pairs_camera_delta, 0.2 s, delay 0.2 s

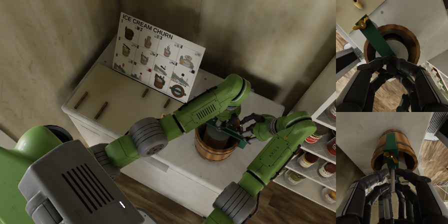R 282 63 1188, -46 9 89, -55 75 -36, 12, tips 18 -14 147, 18 14 147, -18 13 147, -18 -14 147. L 208 36 1222, 0 43 90, 91 -38 18, 0, tips 19 4 145, 18 -8 147, -18 -3 145, -18 8 147. Base. Camera 1370, 0 -43 -90

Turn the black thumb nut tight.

R: position x=+0 y=+0 z=+0 grip=-1 thumb thumb_x=+0 thumb_y=+0 thumb_z=+0 index index_x=+0 index_y=+0 index_z=+0 middle middle_x=+0 middle_y=-1 middle_z=-1 ring ring_x=+0 ring_y=-1 ring_z=+0 | L: position x=+0 y=+0 z=+0 rotation rx=-0.2 ry=+18.5 rz=+39.3 grip=+10 thumb thumb_x=-1 thumb_y=+11 thumb_z=+1 index index_x=+0 index_y=-7 index_z=-1 middle middle_x=+0 middle_y=-12 middle_z=+1 ring ring_x=+0 ring_y=+6 ring_z=-1 | base forward=+0 left=+0 turn_left=+0.0
